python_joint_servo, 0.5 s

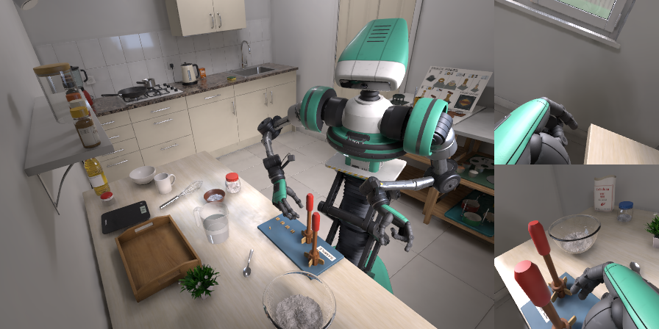R joints -2 62 -18 132 69 -42 39, 350 -100 155, -22 64 -74, 97 25 -7, 48, tips 15 16 125, 24 78 126, 6 78 125, -10 40 66, -21 39 60. L joints -30 14 -33 138 -72 -96 147, 296 240 141, 79 22 -57, 27 -96 -1, 38, tips 15 -10 124, 15 -83 125, 6 -43 74, -10 -40 66, -21 -39 60. Torso joints 293. Base. Camera 1071 366 855, -62 -62 -49, -67 74 -8
right.servo_j([-0.041, 1.082, -0.321, 2.303, 1.203, -0.737, 0.682])
right.gripper.move(0.048)
right.move_thumb(0.015, 0.016, 0.125)
right.move_index(0.024, 0.078, 0.126)
right.move_middle(0.006, 0.078, 0.125)
right.move_ring(-0.010, 0.040, 0.066)
right.move_little(-0.021, 0.039, 0.060)
left.servo_j([-0.523, 0.247, -0.580, 2.403, -1.257, -1.684, 2.570])
left.gripper.move(0.038)
left.move_thumb(0.015, -0.010, 0.124)
left.move_index(0.015, -0.083, 0.125)
left.move_middle(0.006, -0.043, 0.074)
left.move_ring(-0.010, -0.040, 0.066)
left.move_little(-0.021, -0.039, 0.060)
torso.move(0.293)
base.move(0.000, 0.000, 0.000)

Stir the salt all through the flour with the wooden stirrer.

right.servo_j([-0.011, 0.978, -0.409, 2.352, 1.008, -0.799, 0.800])
right.gripper.move(0.035)
right.move_thumb(0.015, 0.022, 0.125)
right.move_index(0.024, 0.073, 0.126)
right.move_middle(0.006, 0.073, 0.125)
right.move_ring(-0.011, 0.040, 0.066)
right.move_little(-0.021, 0.039, 0.059)
left.move_little(-0.021, -0.039, 0.059)
